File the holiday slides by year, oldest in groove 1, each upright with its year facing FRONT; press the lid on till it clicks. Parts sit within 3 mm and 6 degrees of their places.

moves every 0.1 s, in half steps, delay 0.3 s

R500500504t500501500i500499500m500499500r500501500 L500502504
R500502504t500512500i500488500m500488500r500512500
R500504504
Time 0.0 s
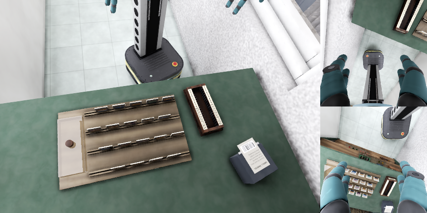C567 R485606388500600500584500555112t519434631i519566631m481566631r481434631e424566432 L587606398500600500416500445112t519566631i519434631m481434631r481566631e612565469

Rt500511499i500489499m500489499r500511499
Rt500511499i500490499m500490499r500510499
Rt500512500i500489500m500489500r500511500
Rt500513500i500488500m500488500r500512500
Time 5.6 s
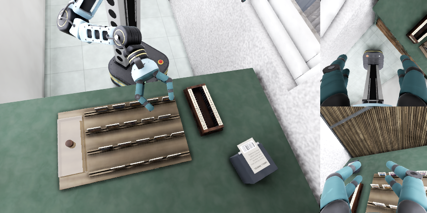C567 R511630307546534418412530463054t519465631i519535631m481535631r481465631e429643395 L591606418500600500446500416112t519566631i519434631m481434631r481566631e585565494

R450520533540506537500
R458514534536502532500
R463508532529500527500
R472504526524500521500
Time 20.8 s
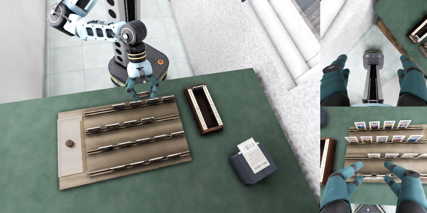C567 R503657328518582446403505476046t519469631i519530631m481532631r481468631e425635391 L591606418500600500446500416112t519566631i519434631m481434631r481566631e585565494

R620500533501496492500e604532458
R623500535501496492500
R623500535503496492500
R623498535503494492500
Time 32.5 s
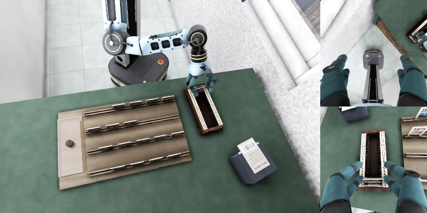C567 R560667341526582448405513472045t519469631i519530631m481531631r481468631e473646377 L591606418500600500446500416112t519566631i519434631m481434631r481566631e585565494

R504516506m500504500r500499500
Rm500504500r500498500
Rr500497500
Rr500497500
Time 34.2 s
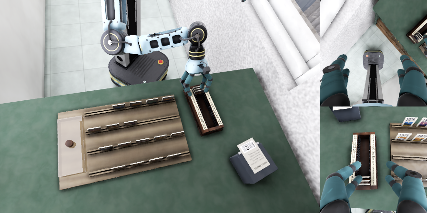C567 R551664338516582445404500472054t519465631i519535631m481536631r481465631e471644375 L591606418500600500446500416112t519566631i519434631m481434631r481566631e585565494

R380500473499506502500
R388500476
R401502480499504502500
R421510483499504502500
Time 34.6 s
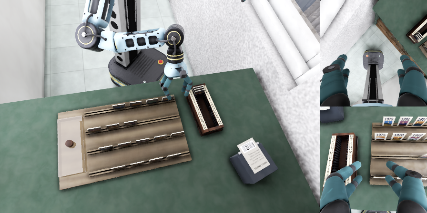C567 R530664333515582445403501475054t519465631i519535631m481535631r481465631e451639375 L591606418500600500446500416112t519566631i519434631m481434631r481566631e585565494

R439520487
R460528492499504502500
R476530496
R489522500
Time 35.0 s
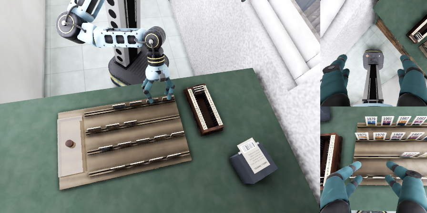C567 R514664329514582444403501477054t519465631i519535631m481535631r481465631e435635381 L591606418500600500446500416112t519566631i519434631m481434631r481566631e585565494

hold
hold
hold
hold
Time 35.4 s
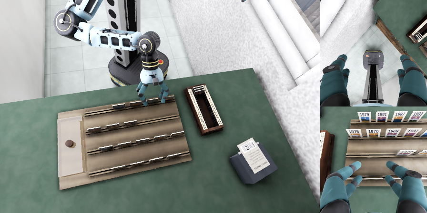C567 R510669328513582444402500478054t519465631i519535631m481535631r481465631e432636385 L591606418500600500446500416112t519566631i519434631m481434631r481566631e585565494

R499510502
R501520503
R501526504e501498498
R499524504t500504500i500496500m500496500r500504500
R497518503i500494500m500495500r500505500
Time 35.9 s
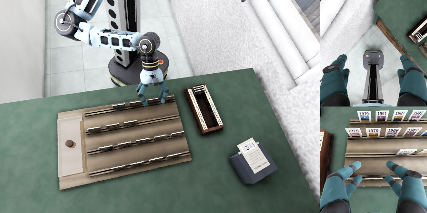C567 R510670328512582444402500478054t519465631i519535631m481535631r481465631e431636385 L591606418500600500446500416112t519566631i519434631m481434631r481566631e585565494

R499510502t500503500i500496500m500497500r500504500
Rt500503500i500495500m500495500r500505500
Rt500500501i500500499m500499500r500501500
Rt500499500i500501500r500501500
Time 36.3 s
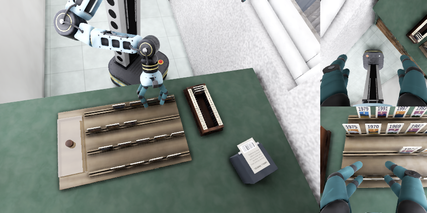C567 R510674329512582444402500478047t519469631i519532631m481532631r481467631e431637385 L591606418500600500446500416112t519566631i519434631m481434631r481566631e585565494

Rt500499500m500499500
Ri500501500
Rr500502500
hold
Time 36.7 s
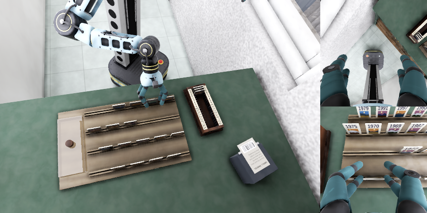C567 R510674328512582444402500478046t519469631i519531631m481532631r481468631e431637385 L591606418500600500446500416112t519566631i519434631m481434631r481566631e585565494

R499498502
R499490502m500498500
R499476502
R501454503
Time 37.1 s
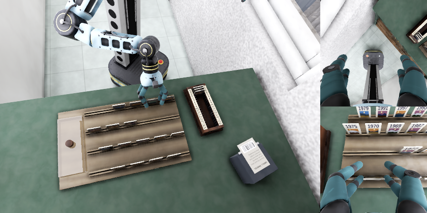C567 R510674329512582444402500478046t519469631i519531631m481532631r481469631e431637385 L591606418500600500446500416112t519566631i519434631m481434631r481566631e585565494

R505434504
R514428507r500502500e518478468
R533434509501498498500m500497499e525474458
R559454512501498496500
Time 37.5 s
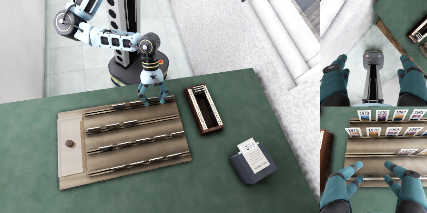C567 R510669329513582444402500478046t519469631i519531631m481532631r481468631e431636385 L591606418500600500446500416112t519566631i519434631m481434631r481566631e585565494

R581474518502496494500
R595488520503496492500r500503500
R603494521501496492500
R605498522501494490500
